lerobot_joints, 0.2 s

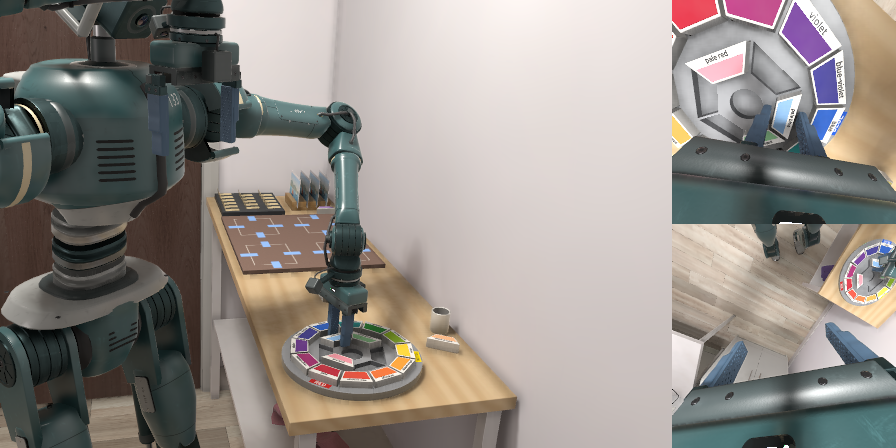R joints 138 33 -98 106 -47 97 -107, 336 -105 503, 0 0 -100, 0 100 0, 110. L joints 73 72 -117 116 -117 55 -61, 309 334 33, 0 -1 -100, -91 42 0, 36. Torso joints 488. Base. Camera 940 -722 683, -50 81 -32, 83 55 7
{"right_j1.pos": 137.5, "right_j2.pos": 33.4, "right_j3.pos": -97.9, "right_j4.pos": 106.0, "right_j5.pos": -46.9, "right_j6.pos": 97.3, "right_j7.pos": -107.3, "right_grip.pos": 100, "left_j1.pos": 73.1, "left_j2.pos": 72.3, "left_j3.pos": -117.1, "left_j4.pos": 115.8, "left_j5.pos": -116.8, "left_j6.pos": 54.6, "left_j7.pos": -61.3, "left_grip.pos": 32, "t1.pos": 487.8, "forward.pos": 0.0, "left.pos": 0.0, "turn_left.pos": 0.0}

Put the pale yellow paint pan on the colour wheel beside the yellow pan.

{"right_j1.pos": 137.5, "right_j2.pos": 33.4, "right_j3.pos": -97.9, "right_j4.pos": 106.1, "right_j5.pos": -46.9, "right_j6.pos": 97.3, "right_j7.pos": -107.3, "right_grip.pos": 100, "left_j1.pos": 73.7, "left_j2.pos": 73.0, "left_j3.pos": -116.7, "left_j4.pos": 116.6, "left_j5.pos": -116.4, "left_j6.pos": 55.5, "left_j7.pos": -61.6, "left_grip.pos": 32, "t1.pos": 487.8, "forward.pos": 0.0, "left.pos": 0.0, "turn_left.pos": 0.0}
